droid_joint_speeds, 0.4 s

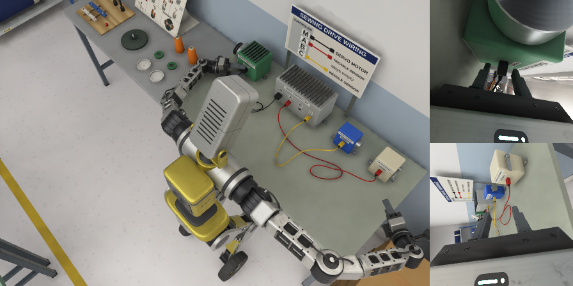R joints 33 95 -46 64 -12 76 -26, 417 -538 164, 61 69 -39, 3 -52 -85, 46. L joints 28 47 -13 56 -41 70 -5, 557 361 60, 59 -80 0, 0 0 100, 46. Torso joints 370. Base. Camera -294 -485 1451, 29 40 -87, 74 -67 -5

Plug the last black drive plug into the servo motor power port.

[0.00, 0.00, 0.00, 0.00, 0.00, 0.00, 0.00, 0.58, -0.25, 0.27, 0.17, 0.22, 0.13, 0.09, 0.04, 0.58, 0.000, 0.000, 0.000, 0.000]
